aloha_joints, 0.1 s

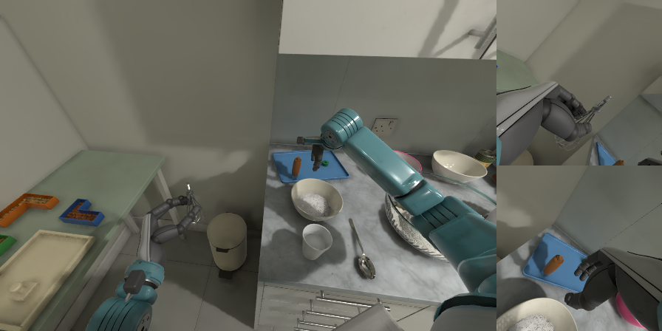R joints 31 49 -16 103 27 -92 51, 506 -435 126, -1 1 -100, 81 -59 -1, 38, tips 15 20 124, 21 73 125, 4 73 125. L joints -5 6 -30 124 -2 -22 92, 424 -13 197, 40 -92 0, -92 -40 -5, 17, tips 16 -29 124, 21 -60 125, 4 -63 125. Torso joints 403. Base. Head -22 41. Camera 117 -32 558, 70 -28 -66, -37 -93 0
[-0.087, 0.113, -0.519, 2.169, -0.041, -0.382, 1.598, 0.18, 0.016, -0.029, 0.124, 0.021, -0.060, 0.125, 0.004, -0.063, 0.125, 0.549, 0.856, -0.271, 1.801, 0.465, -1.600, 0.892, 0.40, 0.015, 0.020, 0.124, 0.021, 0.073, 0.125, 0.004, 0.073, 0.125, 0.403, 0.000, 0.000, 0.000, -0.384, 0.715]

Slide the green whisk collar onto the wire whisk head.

[-0.087, 0.113, -0.519, 2.169, -0.041, -0.382, 1.598, 0.02, 0.018, -0.054, 0.115, 0.020, -0.045, 0.119, 0.005, -0.051, 0.119, 0.639, 0.827, -0.286, 1.537, 0.425, -1.474, 0.822, 0.40, 0.015, 0.020, 0.124, 0.022, 0.073, 0.125, 0.004, 0.074, 0.125, 0.403, 0.000, 0.000, 0.000, -0.382, 0.715]
